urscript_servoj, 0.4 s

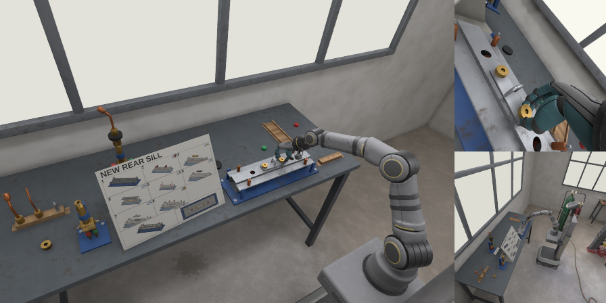R joints 19 34 26 83 -8 30 -13, 621 46 93, 0 0 -100, 96 29 0, 15, tips 9 24 104, 21 52 105, 6 52 105. Torso joints 456. Base. Camera -41 746 960, 63 -39 -67, -48 -88 7
servoj([0.3242, 0.6006, 0.4586, 1.4481, -0.1334, 0.5150, -0.2211])
rq_move(207)
set_thumb([0.009, 0.024, 0.104])
set_index([0.021, 0.052, 0.105])
set_middle([0.006, 0.052, 0.105])
set_torso([0.456])
set_base([0.000, 0.000, 0.0000])

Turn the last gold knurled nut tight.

servoj([0.0800, 0.5362, 0.1932, 1.4912, -0.2491, 0.4818, 0.2094])
rq_move(255)
set_thumb([0.019, 0.052, 0.093])
set_index([0.018, 0.038, 0.099])
set_middle([0.004, 0.037, 0.098])
